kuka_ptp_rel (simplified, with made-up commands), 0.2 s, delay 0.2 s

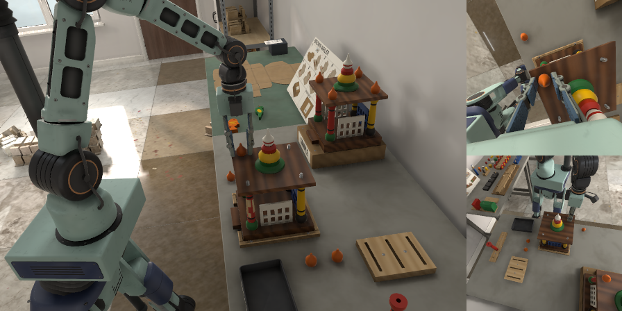R joints -66 22 -28 110 13 51 115, 362 295 211, 1 0 -100, 99 11 0, 37. Torso joints 405. Base. Camera 471 -565 765, -13 82 -55, 99 9 -10

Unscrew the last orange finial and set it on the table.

PTP_REL {A1 -2.66, A2 0.92, A3 -3.36, A4 -0.06, A5 1.83, A6 0.36, A7 16.20}
GRIP(22.6)
